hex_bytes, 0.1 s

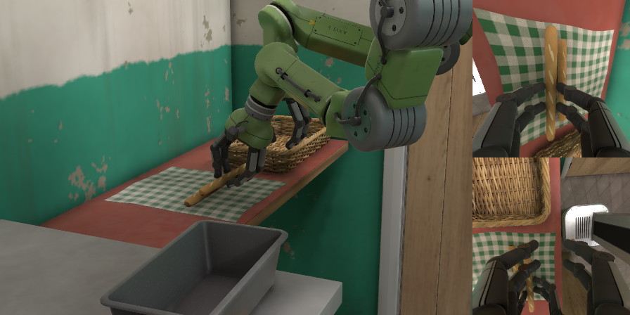R 89 354 1389, 0 100 0, 89 0 -46, 37, tips 18 -27 147, 18 26 146, -18 26 146, -18 -27 147. L -22 402 1304, -39 89 23, -77 -45 45, 15, tips 18 14 147, 18 -16 146, -18 -16 146, -18 15 146. Base. Camera 452, -1 27 96, 100 2 0

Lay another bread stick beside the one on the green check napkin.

800800800800800800B398008008008008008008008008008008008007DA7FE7FE7E38227B5FFF800800800800800800800800800800800800800800800
